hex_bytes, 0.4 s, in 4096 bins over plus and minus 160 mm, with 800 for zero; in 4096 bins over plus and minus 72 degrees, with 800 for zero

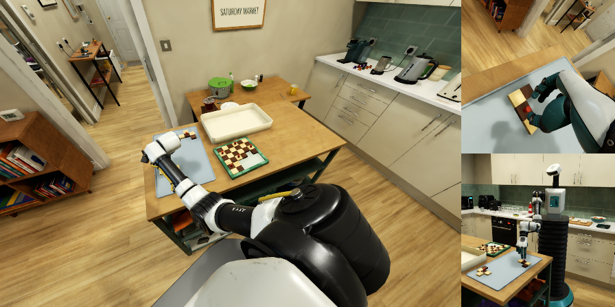R -323 602 493, 1 100 0, -75 1 66, 26, tips 15 26 124, 24 67 125, 6 68 125, -10 40 66, -21 39 60. Base. Head -44 47. Camera 668, 0 73 68, 100 0 0

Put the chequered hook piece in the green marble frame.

8007F59417ED801801CAF7FF8307FF7FF7D48008007C880080180D807800800800800800800800800
